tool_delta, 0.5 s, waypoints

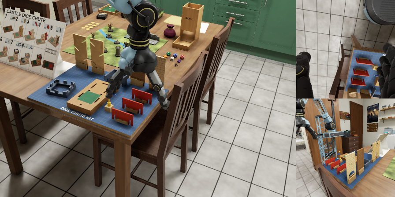R -9 568 844, 0 100 0, -94 0 35, 152, tips 0 -92 176, 30 90 178, 0 90 178, -30 90 178. Base. Camera 855, 3 57 82, 100 -5 0

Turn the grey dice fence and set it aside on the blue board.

R437543520500500500479t500515499i500485499m500485499r500485499 B500500500
